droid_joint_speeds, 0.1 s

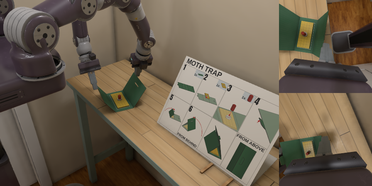R joints -13 75 3 71 46 31 80, 548 11 97, 6 39 -92, 96 -28 -6, 0. L joints -3 44 53 84 85 31 -10, 340 61 74, -8 -51 -85, -96 28 -8, 0. Torso joints 902. Base. Camera -108 -844 695, 51 66 -55, 78 -62 -1

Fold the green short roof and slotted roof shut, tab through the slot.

[-0.07, -0.26, 0.14, 0.34, 0.18, 0.06, -0.10, 1.00, -0.04, -0.09, 0.09, -0.16, 0.20, 0.05, -0.21, 1.00, 0.000, 0.000, 0.000, 0.00]
